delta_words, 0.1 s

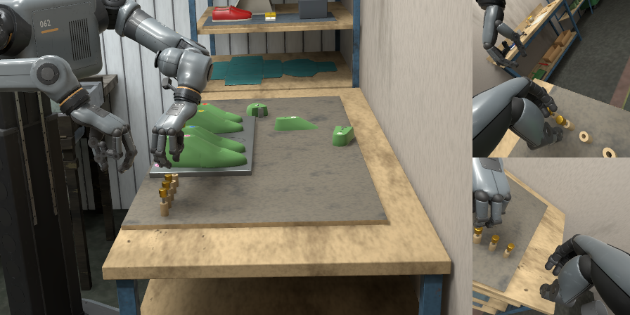R -274 466 1352, 0 100 0, 98 0 -20, 25, tips 17 26 123, 25 67 125, 6 67 124, -13 40 66. L -179 522 1537, 0 100 1, 52 -1 85, 28, tips 17 -25 123, 26 -69 125, 6 -68 124, -13 -40 67. Base. Camera 634, -1 32 95, 100 4 0

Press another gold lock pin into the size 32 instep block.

R away 1 open 1t500500500i500501501m500500500r500500499 L left 2 down 2 near 3 tipaway 0 open 1t500501500i500501500m500500500r500500500 B500500500
